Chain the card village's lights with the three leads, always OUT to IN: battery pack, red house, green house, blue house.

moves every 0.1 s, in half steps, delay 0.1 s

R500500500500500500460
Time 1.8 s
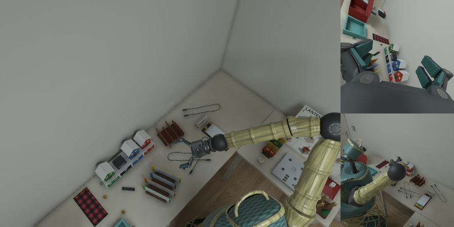C560 R508796356407531483471458586112e664713354

R507512506499502496460
R517530515501506490460
R530552528501514480460
R545574541500522467467
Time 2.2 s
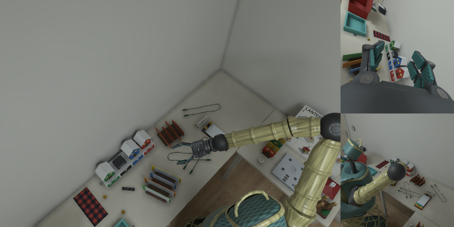C560 R512802360409539488472460587057e664712353

R550582544500528459500e474460466
R548582544503532455500e439438447
R547582543504534453500e394414425
R550586546504534452500e357412415
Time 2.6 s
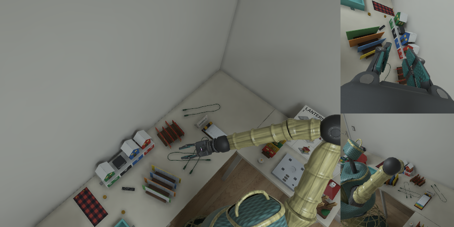C560 R523820369424565508481467592040e652700343

R557592552502534451500e360440436
R561592553496528451500e425496503
R562594554489522454500e487544565
R564594556484518452500e518576598
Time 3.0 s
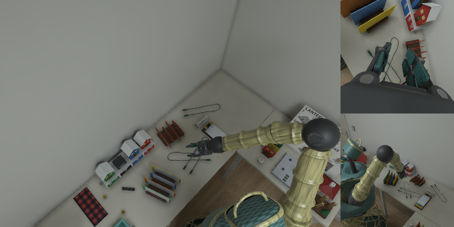C560 R536840380454587518490475596040e636698343

R561594551478516449500e512588602
R558592548474514448500e486586592
R556592546476512450500e460574574
R551592536484508459500e444562558
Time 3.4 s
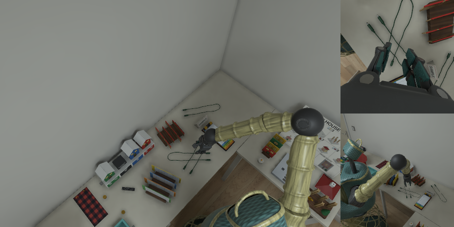C560 R549860391490599504494495600040e635716363

R541582525491506471500e442548541
R526560513496504484500e458530524
R512538503
R506520500
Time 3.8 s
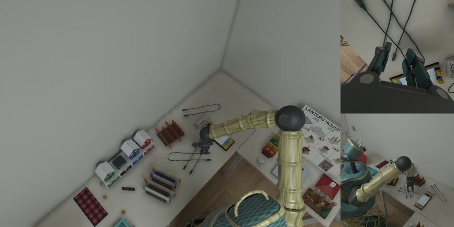C560 R555874395503600500497500600040e627724370

R502508499
R500502500
hold
hold
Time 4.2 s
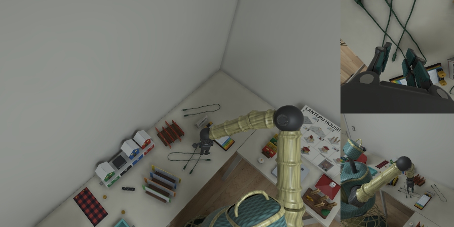C560 R556875395503600500497500600040e626725370

R506520500499500510485
R513538499499500518500
R519548499499500520500
R515544498499500518500
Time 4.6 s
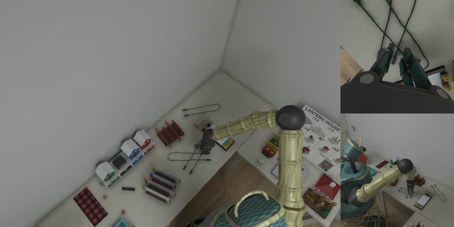C560 R558882395493600499497500600025e633729373

R509536498
R506526500501500504500
R504516501e489504501
Re490498497
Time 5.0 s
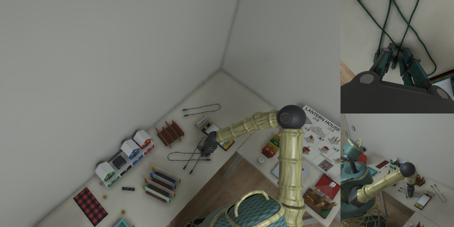C560 R559888395488599500497500600024e634733376

hold
hold
R500502500500500500476
hold
